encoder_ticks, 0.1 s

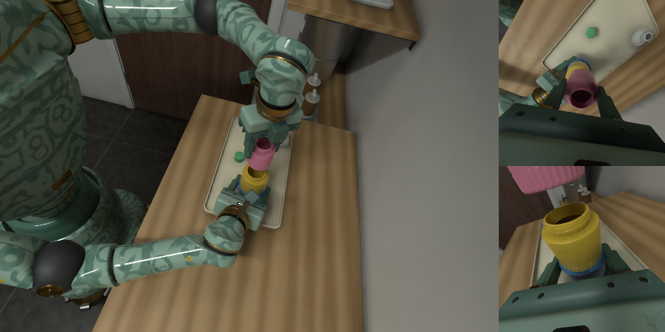R joints 60 -10 -32 54 -123 73 -89, 605 166 38, 4 94 -35, 100 -4 1, 72. L joints 110 30 -81 79 -133 128 136, 600 178 182, 1 0 -100, 74 67 1, 55. Torso joints 201. Base. Camera 637 -190 643, -8 56 -82, 93 34 14
2733,1936,1686,2664,653,2873,1035,72,3302,2392,1124,2951,532,3499,3598,55,201,0,0,2048

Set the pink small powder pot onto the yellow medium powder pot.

2733,1936,1685,2664,651,2873,1035,63,3279,2370,1143,2941,513,3500,3704,44,201,0,0,2048
